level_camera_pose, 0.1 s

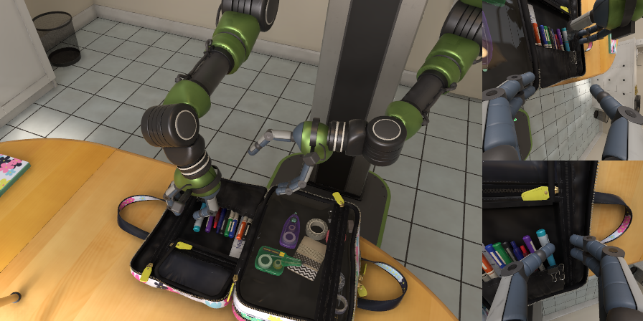R -114 663 491, -26 96 9, -91 -27 31, 23, tips 0 -21 146, 12 19 146, -12 19 146. L 57 604 555, -75 66 -4, -60 -66 45, 85, tips 0 52 146, 12 -50 147, -12 -50 147. Camera 715, 0 72 69, 100 0 0
R471666373474596509409473531023t500500500i500500500m500500500 L514651389425566496440434545085t500500500i500500500m500500500

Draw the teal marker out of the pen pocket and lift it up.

R473665372480598506407479530017t500505498i500497499m500498500
